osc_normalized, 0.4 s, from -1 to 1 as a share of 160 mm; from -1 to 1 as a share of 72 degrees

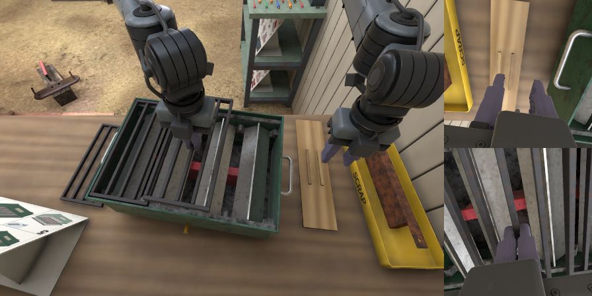R 303 -66 230, 0 -1 -100, -10 -100 1, 7. L 309 241 223, 1 0 -100, -9 -100 0, 34. Base. Camera 558 24 640, -51 -6 -86, -9 100 -1

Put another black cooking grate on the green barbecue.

[0.064, 0.582, -0.030, 0.000, 0.000, 0.000, 1.00, 0.000, 0.000, 0.000, 0.000, 0.000, 0.000, 0.28, 0.000, 0.000, 0.000]
